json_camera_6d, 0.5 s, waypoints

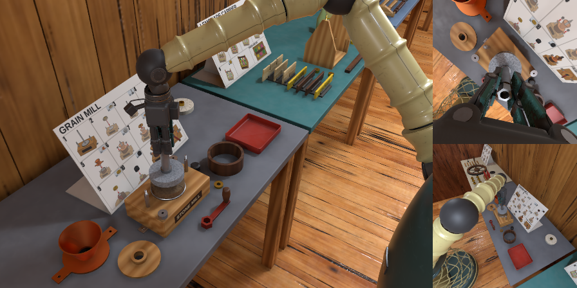R -143 2 1052, 0 78 63, 7 -62 78, 21. Base. Camera 903, 0 -77 -63
{"arm": {"position": [-0.143, 0.002, 1.052], "rotation": [-0.997, -0.041, 0.057, 0.071, -0.624, 0.778], "gripper": 0.021}, "base": [0.000, 0.000, 0.000]}

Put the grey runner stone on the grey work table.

{"arm": {"position": [-0.145, -0.112, 0.950], "rotation": [-0.998, -0.046, 0.054, 0.070, -0.626, 0.776], "gripper": 0.000}, "base": [0.000, 0.000, -0.001]}
